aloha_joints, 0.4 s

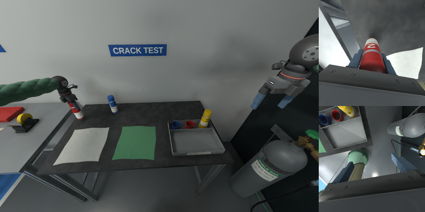R joints 98 91 -79 133 -77 103 -136, 481 -476 402, 0 0 -100, 0 -100 0, 110. L joints 92 62 -107 79 93 -75 -12, 840 601 139, 0 0 -100, -48 -88 0, 51. Torso joints 749. Base. Camera 147 -4 698, 77 -5 -64, -6 -100 0
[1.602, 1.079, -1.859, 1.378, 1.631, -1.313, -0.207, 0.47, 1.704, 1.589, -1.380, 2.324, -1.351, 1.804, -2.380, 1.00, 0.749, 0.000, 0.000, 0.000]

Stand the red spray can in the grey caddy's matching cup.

[1.676, 1.069, -1.863, 1.514, 1.628, -1.371, -0.066, 0.38, 1.706, 1.586, -1.377, 2.321, -1.347, 1.809, -2.379, 1.00, 0.746, 0.000, 0.000, 0.000]
